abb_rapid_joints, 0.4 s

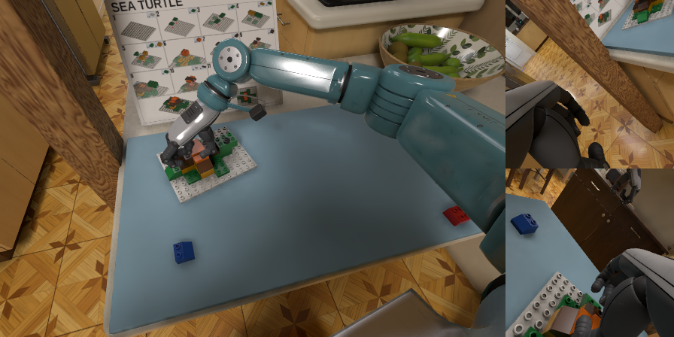R joints 88 29 -77 79 111 -64 -58, 554 -46 67, -2 13 -99, -14 98 13, 22, tips 16 21 106, 17 72 108, 6 43 74. L joints 106 101 -89 129 89 -55 3, 429 380 135, 0 0 -100, -90 43 0, 16, tips 17 -25 107, 17 -69 108, 7 -43 74. Torso joints 171. Base. Head -24 52. Camera 198 -31 471, 56 -25 -79, -41 -91 0
T_ROB_R: MoveAbsJ [87.9,28.5,-76.9,78.7,110.5,-64.4,-57.6], vmax, fine, tool0;
T_ROB_R: g_MoveTo 22.0;
T_ROB_R: Set_thumb [15.5,20.8,105.6];
T_ROB_R: Set_index [16.5,72.4,107.7];
T_ROB_R: Set_middle [6.0,43.1,73.6];
T_ROB_L: MoveAbsJ [105.9,101.3,-89.3,128.7,89.4,-54.5,2.7], vmax, fine, tool0;
T_ROB_L: g_MoveTo 15.6;
T_ROB_L: Set_thumb [16.8,-25.3,106.6];
T_ROB_L: Set_index [17.1,-68.8,108.0];
T_ROB_L: Set_middle [6.6,-43.1,73.7];
Set_torso [171.4];
Set_base [0.0,0.0,0.0];
Set_head [-24.0,52.1];

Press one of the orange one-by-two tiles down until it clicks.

T_ROB_R: MoveAbsJ [88.5,37.0,-75.8,86.3,109.4,-62.1,-50.8], vmax, fine, tool0;
T_ROB_R: g_MoveTo 17.6;
T_ROB_R: Set_thumb [16.6,23.0,106.6];
T_ROB_R: Set_index [17.5,68.5,107.4];
T_ROB_R: Set_middle [6.1,43.2,73.3];
T_ROB_L: MoveAbsJ [106.0,101.3,-89.2,128.8,89.4,-54.6,2.8], vmax, fine, tool0;
T_ROB_L: g_MoveTo 15.4;
T_ROB_L: Set_thumb [16.7,-25.6,106.5];
T_ROB_L: Set_index [16.8,-68.9,108.0];
T_ROB_L: Set_middle [6.6,-43.2,73.0];
Set_base [-0.1,0.0,0.0];
